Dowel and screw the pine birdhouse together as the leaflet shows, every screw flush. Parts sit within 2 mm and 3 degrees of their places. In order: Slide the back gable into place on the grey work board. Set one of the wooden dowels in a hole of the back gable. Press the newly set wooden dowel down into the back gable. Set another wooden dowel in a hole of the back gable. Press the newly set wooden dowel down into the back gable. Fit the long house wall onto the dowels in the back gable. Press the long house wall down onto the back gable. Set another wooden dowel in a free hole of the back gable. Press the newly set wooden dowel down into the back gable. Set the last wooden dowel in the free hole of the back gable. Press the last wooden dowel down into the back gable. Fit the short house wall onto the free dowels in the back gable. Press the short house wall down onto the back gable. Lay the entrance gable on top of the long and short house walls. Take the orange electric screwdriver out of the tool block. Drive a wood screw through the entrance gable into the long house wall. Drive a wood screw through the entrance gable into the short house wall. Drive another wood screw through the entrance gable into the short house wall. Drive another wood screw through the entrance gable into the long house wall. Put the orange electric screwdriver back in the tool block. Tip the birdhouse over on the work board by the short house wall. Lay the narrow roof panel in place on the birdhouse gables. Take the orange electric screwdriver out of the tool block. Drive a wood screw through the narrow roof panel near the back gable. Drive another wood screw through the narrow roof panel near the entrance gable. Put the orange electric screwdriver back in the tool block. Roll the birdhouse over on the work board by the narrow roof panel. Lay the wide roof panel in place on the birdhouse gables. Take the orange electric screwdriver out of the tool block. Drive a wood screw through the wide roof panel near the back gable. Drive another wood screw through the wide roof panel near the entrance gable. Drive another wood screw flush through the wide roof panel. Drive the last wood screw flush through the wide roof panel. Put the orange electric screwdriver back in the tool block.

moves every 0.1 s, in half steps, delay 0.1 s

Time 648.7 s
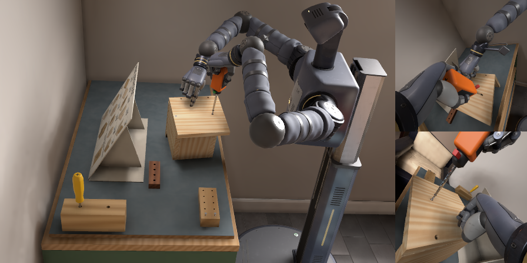C534 R516722629480594472475468409000t521544580i517551625m507543574r490540566l478539559e565679736 L537685611497597522577517439035t514480624i524429625m506429625r490457556l478458551e563669509

R498522503 L493532507
L493534507
hold
L495534506
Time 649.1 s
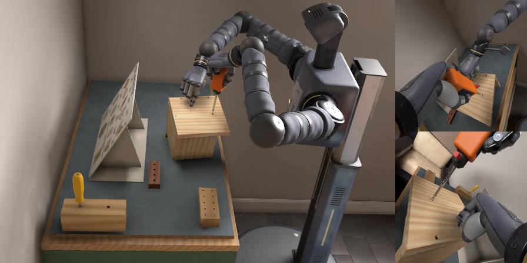C534 R516722629480594472475468409000t521544580i517551625m507543574r490540566l478539559e565679736 L537685611496597523577517439035t517480624i524429625m506430624r490457556l478458551e562670509

L495534506
L495534506
hold
L494534508
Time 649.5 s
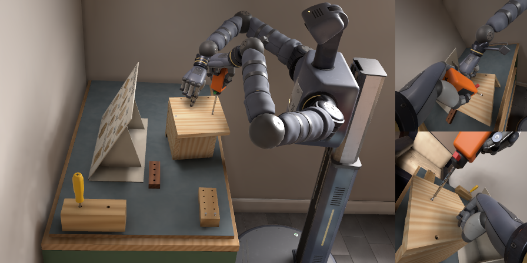C534 R516722629480594472475468409000t521544580i517551625m507543574r490540566l478539559e565679736 L537686611496597523577517439035t518480624i523429625m506430624r490457556l478458551e562670509

hold
L495534506
L494534505
Ri500500499 L494534505
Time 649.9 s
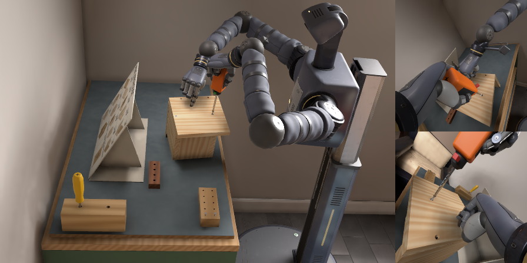C534 R516722629480594472475468409000t521544580i517551625m507543574r490540566l478539559e565679736 L537686611496597523578517439035t520480624i523428625m506430624r490457556l478458551e562670509

L494534508
L494534508
L495536506
hold
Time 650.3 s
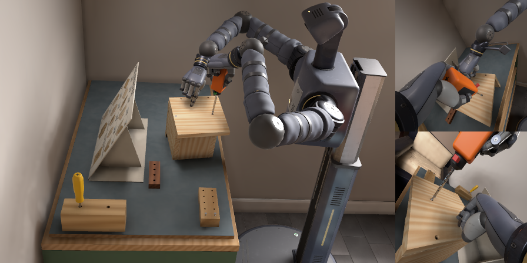C534 R516722629480594472475468409000t521544580i517551625m507543574r490540566l478539559e565679736 L537687612496597523578517439035t521480624i523428625m506431624r490457556l478458551e562670509

hold
L494534508
L494534508
L494536508
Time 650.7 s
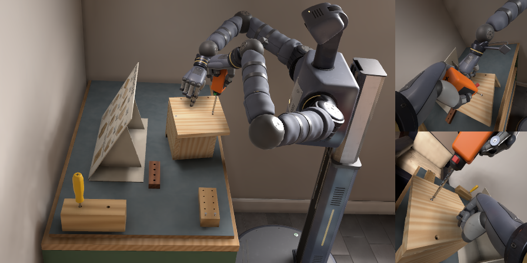C534 R516722629480594472475468409000t521544580i517551625m507543574r490540566l478539559e565679736 L537687612496597523578517439035t522480624i523428625m506431624r490457556l478458551e562670509

hold
L495534506
hold
Ri499501500 L495534506
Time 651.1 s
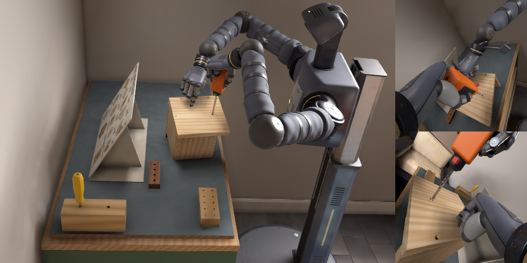C534 R516722629480594472475468409000t521544580i517551625m507543574r490540566l478539559e565679736 L537687612496597523578517439035t522480624i523428625m506431624r490457556l478458551e562671509

L494536508
hold
hold
hold
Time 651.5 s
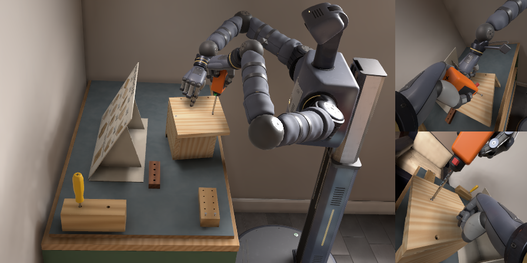C534 R516722629480594472475468409000t521544580i517551625m507543574r490540566l478539559e565679736 L537688612496597523578517440035t523480623i523428625m506432624r490457556l478458551e562671509

L495536506
hold
hold
L494536508
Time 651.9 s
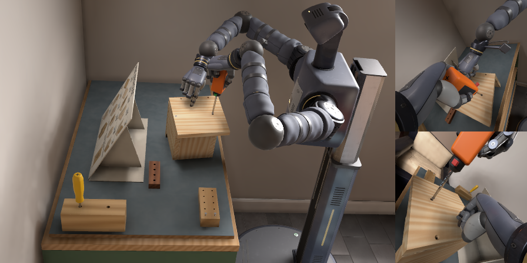C534 R516722629480594472475468409000t521544580i517551625m507543574r490540566l478539559e565679736 L537688612496597523578517440034t524479623i523428625m506432624r490457556l478458551e562671509

hold
L497536508
hold
hold
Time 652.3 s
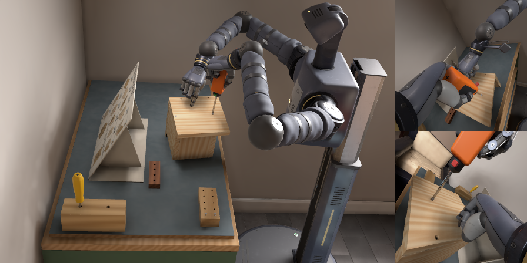C534 R516722629480594472475468409000t521544580i517551625m507543574r490540566l478539559e565679736 L537689612496597523578517440034t525479623i522428625m506432624r490457556l478458551e562671509

hold
Ri500501500 L495534506
L495536506
hold
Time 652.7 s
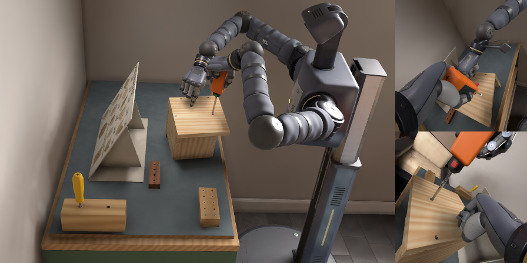C534 R516722629480594472475468409000t521544580i517551625m507543574r490540566l478539559e565679736 L537689612496597523578517440034t525479623i522427625m506432624r490457556l478458551e562671509

hold
L494536508
hold
L497536508
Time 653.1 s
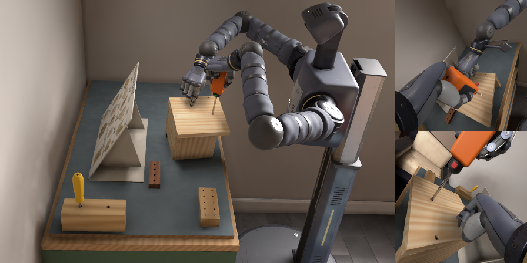C534 R516722629480594472475468409000t521544580i517551625m507543574r490540566l478539559e565679736 L536689612496597523578517440034t526479623i522427625m506432623r490457556l478458551e562671509

L497536508
L497536508
hold
L497536508
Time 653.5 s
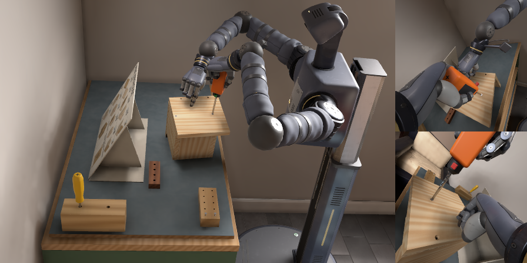C534 R516722629480594472475468409000t521544580i517551625m507543574r490540566l478539559e565679736 L537689612496597523578517440034t526479623i522427625m506433623r490457556l478458551e562671509

hold
L497536508t493467490
hold
L497536508
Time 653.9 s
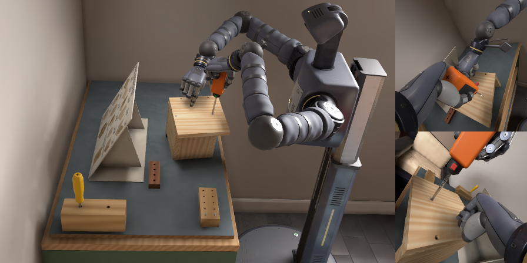C534 R516722629480594472475468409000t521544580i517551625m507543574r490540566l478539559e565679736 L536690612496597523578517440034t527479623i522427625m506433623r490457556l478458551e562671509

L497538508
hold
hold
hold
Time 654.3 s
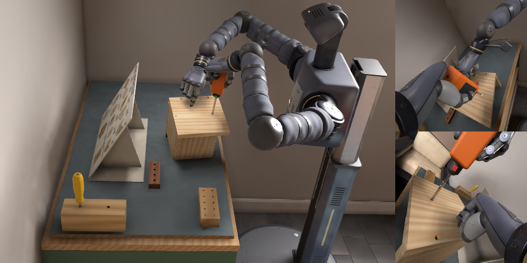C534 R516722629480594472475468409000t521544580i517550625m507543574r490540566l478539559e565679736 L536690612495597523578518441033t529478623i522427625m505433623r490457556l478458551e562672509

hold
hold
hold
hold
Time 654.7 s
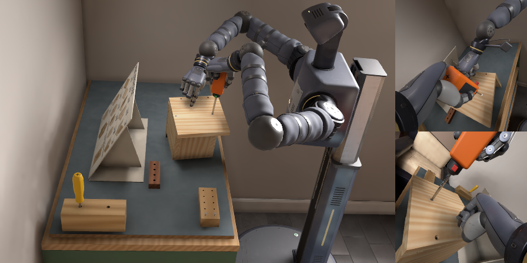C534 R516722629480594472475468409000t521544580i517550625m507543574r490540566l478539559e565679736 L536690612495597523578518441033t529478623i522427625m505433623r490457556l478458551e562671509

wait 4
L499538509
hold
hold
L497520500
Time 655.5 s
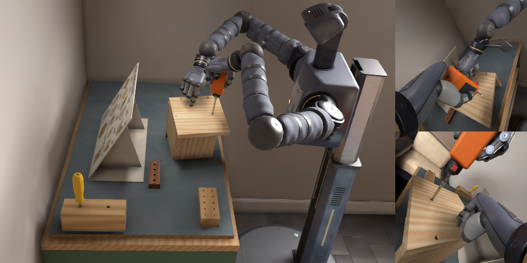C534 R516722629480594472475468409000t521544580i517550625m507543574r490540566l478539559e565679736 L536690612495597523579518441033t529478623i522427625m505433623r490457556l478458551e562671509

L497502493
L499482492
L499462492
L497448493t500465488i499518495
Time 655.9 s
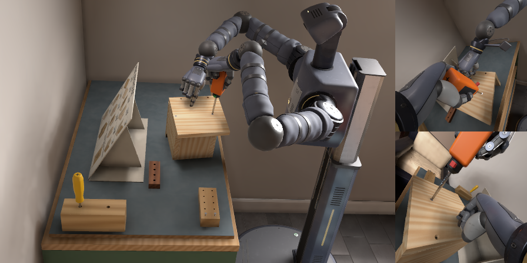C534 R516722629481594472475467409000t521544580i517551625m507543574r490540566l478539559e565679736 L537687610498598521578515439035t521480624i523428625m506431625r490457556l478458551e563670509

R498520503 L498448499
L496468502t504465488i498517496m499516494
hold
Lt504465488
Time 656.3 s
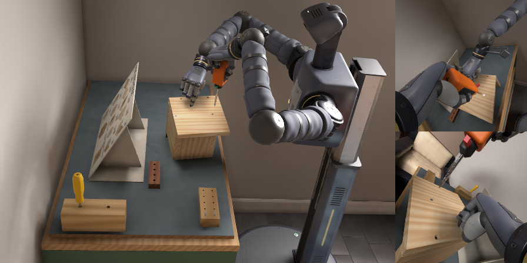C534 R515722629481594472475468409000t521544580i517551625m507543574r490540566l478539559e565679736 L537679610498598521577515438035t521480624i524428625m506431625r490457556l478458551e562668510

hold
Ri499502500 Lt503465488i498519495
hold
hold
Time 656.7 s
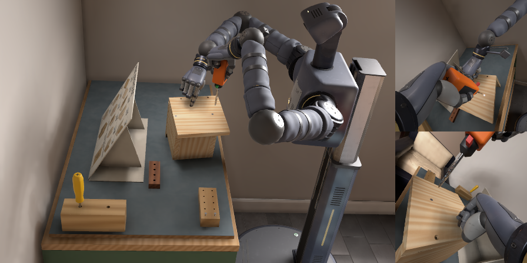C534 R515722629481594472475468409000t521544580i517550625m507543574r490540566l478539559e565679736 L537679610498598521577515438034t526479624i522427626m505432625r490457556l478458551e562668510

L497502500
hold
hold
hold
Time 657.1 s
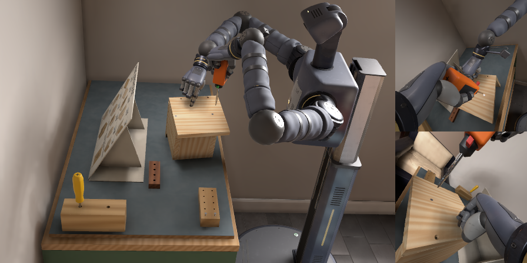C534 R515722629481594472475468409000t521544580i517551625m507543574r490540566l478539559e565679736 L537679610498598521577515438034t528479624i522427626m505433625r490457556l478458551e562668510

L496506482
L493516458497500500500
L492524433496500499500
L491530417494500498500e555534444
